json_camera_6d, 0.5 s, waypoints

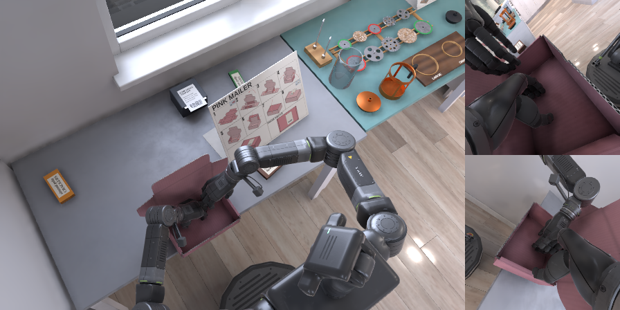R -46 160 1397, -5 44 90, -85 45 -27, 46, tips 15 16 124, 21 77 125, 4 77 125, -12 78 121, -27 80 109. L -140 241 1450, -5 44 90, -84 47 -27, 49, tips 15 -14 125, 21 -79 125, 4 -79 125, -13 -80 121, -27 -82 109. Base. Camera 1428, 5 -44 -89
{"right": {"position": [-0.046, 0.160, 1.397], "rotation": [0.523, 0.776, -0.351, -0.851, 0.452, -0.268], "gripper": 0.046, "thumb": [0.015, 0.016, 0.124], "index": [0.021, 0.077, 0.125], "middle": [0.004, 0.077, 0.125], "ring": [-0.012, 0.078, 0.121], "little": [-0.027, 0.080, 0.109]}, "left": {"position": [-0.140, 0.241, 1.450], "rotation": [0.539, 0.766, -0.349, -0.841, 0.467, -0.274], "gripper": 0.049, "thumb": [0.015, -0.014, 0.125], "index": [0.021, -0.079, 0.125], "middle": [0.004, -0.079, 0.125], "ring": [-0.013, -0.080, 0.121], "little": [-0.027, -0.082, 0.109]}, "base": [0.000, 0.000, 0.000]}

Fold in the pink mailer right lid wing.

{"right": {"position": [-0.013, 0.145, 1.391], "rotation": [0.354, 0.773, -0.527, -0.935, 0.288, -0.205], "gripper": 0.035, "thumb": [0.016, 0.025, 0.124], "index": [0.021, 0.073, 0.125], "middle": [0.004, 0.074, 0.125], "ring": [-0.012, 0.074, 0.121], "little": [-0.027, 0.075, 0.109]}, "left": {"position": [-0.142, 0.249, 1.457], "rotation": [0.534, 0.766, -0.359, -0.844, 0.456, -0.282], "gripper": 0.053, "thumb": [0.018, -0.011, 0.125], "index": [0.021, -0.077, 0.125], "middle": [0.003, -0.080, 0.126], "ring": [-0.013, -0.078, 0.121], "little": [-0.027, -0.082, 0.109]}, "base": [-0.001, 0.000, 0.000]}
